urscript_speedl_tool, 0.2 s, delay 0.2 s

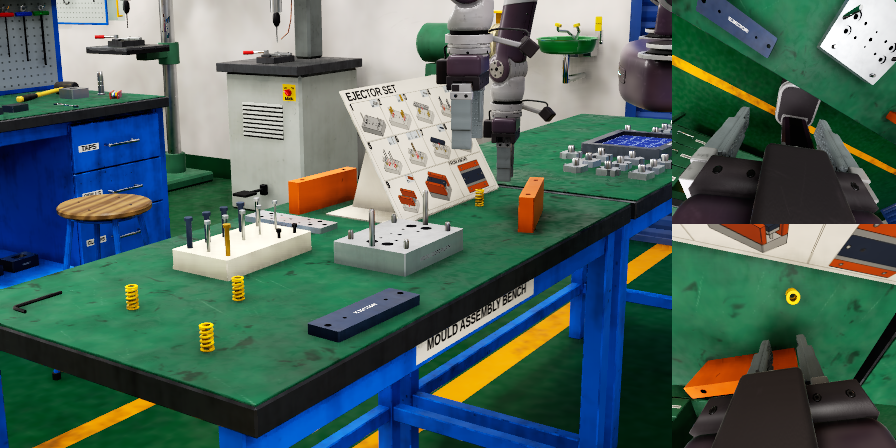R 352 409 2021, 0 100 0, 28 0 96, 36. L 195 233 1450, 0 100 0, 29 0 96, 94. Base. Camera 487, 0 25 97, 100 2 0

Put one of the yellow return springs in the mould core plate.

speedl(in_tool([0.076, 0.035, -0.003, 0.00, 0.00, 0.00]), a=5) # right
rq_move(157) # right
speedl(in_tool([0.000, 0.000, 0.000, 0.00, 0.00, 0.00]), a=5) # left
rq_move(0) # left
set_base([0.000, 0.000, 0.00])
